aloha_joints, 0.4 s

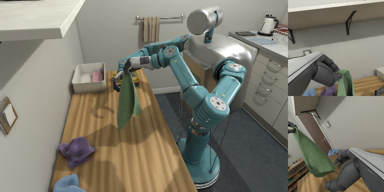R joints 69 49 -73 85 146 -41 -7, 523 -100 192, -40 85 -34, 91 43 0, 57, tips 15 11 125, 21 83 125, 4 83 125. L joints 95 47 -64 130 44 -75 99, 519 83 391, 38 -55 -74, -92 -17 -35, 0, tips 19 -45 122, 21 -58 125, 5 -53 123. Torso joints 277. Base. Camera 625 849 772, -19 -81 -56, -97 22 0
[1.653, 0.814, -1.115, 2.277, 0.769, -1.310, 1.736, 0.00, 0.019, -0.045, 0.122, 0.021, -0.058, 0.125, 0.005, -0.053, 0.123, 1.197, 0.854, -1.280, 1.490, 2.556, -0.720, -0.116, 0.60, 0.015, 0.011, 0.125, 0.021, 0.083, 0.125, 0.004, 0.083, 0.125, 0.277, 0.000, 0.000, 0.000]

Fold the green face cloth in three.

[1.653, 0.815, -1.115, 2.276, 0.770, -1.309, 1.736, 0.00, 0.021, -0.074, 0.104, 0.020, -0.033, 0.113, 0.005, -0.044, 0.118, 1.197, 0.854, -1.281, 1.490, 2.556, -0.720, -0.116, 0.60, 0.015, 0.010, 0.125, 0.021, 0.083, 0.125, 0.004, 0.083, 0.125, 0.277, 0.000, 0.000, 0.000]
